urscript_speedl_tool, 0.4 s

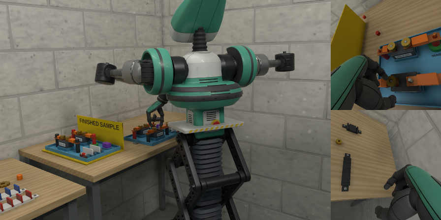R 276 311 1863, 0 100 0, -36 0 93, 24, tips 15 20 124, 15 74 126, 7 44 74, -10 40 66, -22 39 59. L -61 409 1606, 11 99 -2, 97 -11 -20, 21, tips 15 -21 124, 15 -72 125, 7 -43 74, -10 -40 66, -21 -39 60. Base. Camera 502, -1 20 98, 100 3 0

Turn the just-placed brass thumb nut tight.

speedl(in_tool([0.000, 0.000, 0.000, 0.00, 0.00, 0.00]), a=5) # right
rq_move(190) # right
set_thumb([0.000, 0.000, 0.000]) # right
set_index([0.000, 0.000, 0.000]) # right
set_middle([0.000, 0.000, 0.000]) # right
set_ring([0.000, 0.000, 0.000]) # right
set_little([0.000, 0.000, 0.000]) # right
speedl(in_tool([0.003, 0.000, 0.016, 0.01, 0.03, -0.32]), a=5) # left
rq_move(197) # left
set_thumb([0.000, 0.000, 0.000]) # left
set_index([0.000, 0.000, 0.000]) # left
set_middle([0.000, 0.000, 0.000]) # left
set_ring([0.000, 0.000, 0.000]) # left
set_little([0.000, 0.000, 0.000]) # left
set_base([0.000, 0.000, 0.000])
